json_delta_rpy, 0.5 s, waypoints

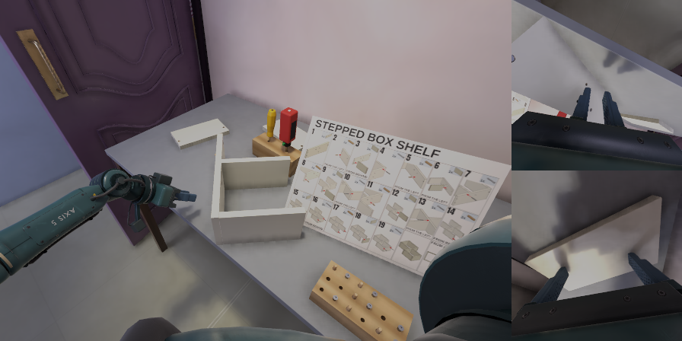R 86 -637 33, -11 32 -94, -95 -32 0, 109. L 596 -21 77, 23 -69 -68, 83 51 -23, 23. Base. Head -22 42. Camera 106 -28 580, 69 -28 -67, -37 -93 0

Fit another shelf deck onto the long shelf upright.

{"right": {"position": {"x": -9.8, "y": 15.9, "z": -7.6}, "rotation": {"roll": -0.5, "pitch": 0.4, "yaw": -0.5}}, "left": {"position": {"x": 0.4, "y": -1.7, "z": -0.7}, "rotation": {"roll": 0.1, "pitch": 0.1, "yaw": 0.0}}, "base": {"forward": 0.2, "left": 0.1, "turn_left": 0.0}}
